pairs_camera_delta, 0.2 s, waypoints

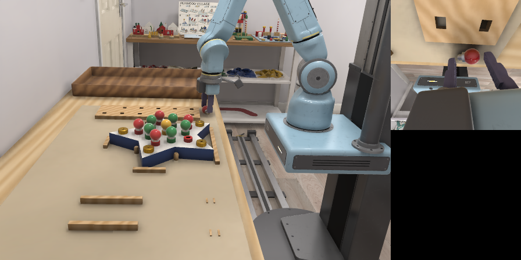R 46 -71 1164, -4 92 38, -31 -37 88, 47. Base. Camera 1181, 3 -92 -38

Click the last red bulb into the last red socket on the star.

position x=-1 y=+9 z=+5 rotation rx=+0.0 ry=+0.0 rz=+0.1
